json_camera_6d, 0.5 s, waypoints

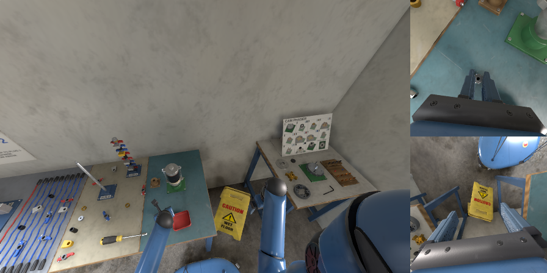R 272 355 721, 0 71 70, -98 13 -13, 94. L -240 442 855, -27 28 92, 86 -36 36, 19. Base. Camera 939, 0 -71 -70
{"right": {"position": [0.272, 0.355, 0.721], "rotation": [0.185, 0.692, -0.698, -0.983, 0.130, -0.131], "gripper": 0.094}, "left": {"position": [-0.240, 0.442, 0.855], "rotation": [-0.431, -0.890, 0.147, 0.861, -0.357, 0.363], "gripper": 0.019}, "base": [0.000, 0.000, 0.000]}

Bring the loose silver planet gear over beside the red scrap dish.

{"right": {"position": [0.272, 0.354, 0.721], "rotation": [0.185, 0.692, -0.698, -0.983, 0.130, -0.131], "gripper": 0.094}, "left": {"position": [-0.241, 0.443, 0.856], "rotation": [-0.437, -0.888, 0.144, 0.857, -0.363, 0.365], "gripper": 0.034}, "base": [0.000, 0.000, 0.000]}
